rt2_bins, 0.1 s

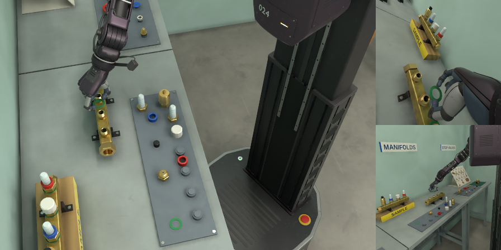R 456 -296 114, 0 0 -100, 99 15 0, 17, tips 13 19 91, 19 59 92, 5 38 53, -9 36 48, -18 35 43. Base. Camera 786 499 1123, -38 -46 -80, -77 63 0

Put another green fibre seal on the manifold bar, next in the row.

0 128 128 125 128 128 128 248 128 128 128 128 128 128 128 128 128 128 128 128 128 128 128 128 128 128
